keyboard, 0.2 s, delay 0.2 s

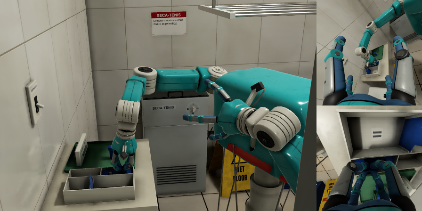R -137 577 980, -16 98 8, -73 -17 66, 7, tips 0 -10 122, 12 0 120, 0 10 122, -10 0 123. L 126 304 787, -49 14 86, 87 -3 49, 126, tips 0 73 123, 73 0 123, 0 -73 123, -73 0 123. Base. Camera 638, -1 34 94, 100 2 0

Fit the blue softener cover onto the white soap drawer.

R> a1 z24 thumb 0 -7 0 index 6 0 1 middle 0 6 0 ring -7 0 0
